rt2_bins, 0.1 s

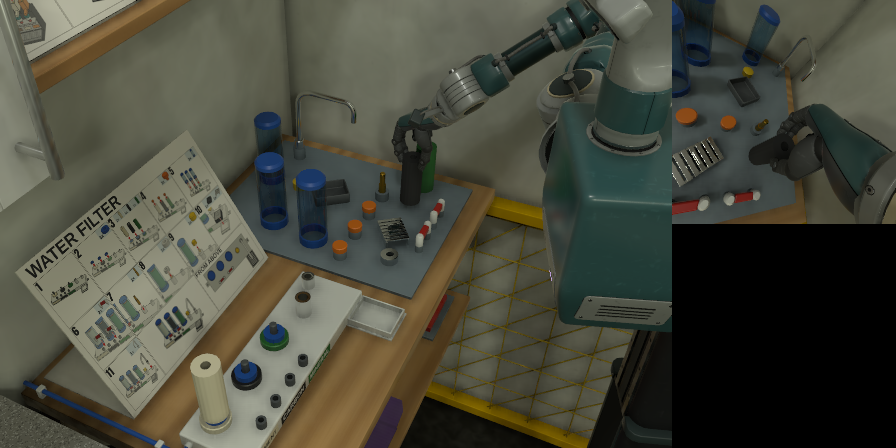R 287 -517 125, 0 1 -100, 72 -69 0, 33, tips 16 21 124, 24 69 125, 6 69 125, -10 40 59, -21 40 54. Base. Camera 282 708 962, 10 -76 -64, -99 -12 -2

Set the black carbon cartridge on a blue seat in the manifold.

0 133 138 140 127 128 135 206 128 129 128 128 127 128 128 127 127 128 128 128 128 129 127 128 128 128
